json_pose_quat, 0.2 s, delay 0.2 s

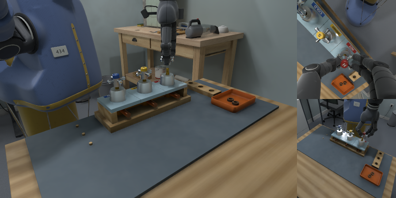R 629 32 995, 0 0 -100, -38 92 0, 30, tips 0 -27 176, 15 26 178, -15 26 178. Camera 941 -592 1165, -48 76 -43, 85 52 -3
{"arm": {"position": [0.629, 0.032, 0.995], "rotation": [0.000, 0.196, -0.981, 0.002], "gripper": 0.030, "thumb": [0.000, -0.027, 0.176], "index": [0.015, 0.026, 0.178], "middle": [-0.015, 0.026, 0.178]}}

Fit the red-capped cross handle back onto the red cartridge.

{"arm": {"position": [0.631, 0.032, 0.987], "gripper": 0.016, "thumb": [0.000, -0.018, 0.173], "index": [0.015, 0.018, 0.176], "middle": [-0.015, 0.018, 0.176]}}
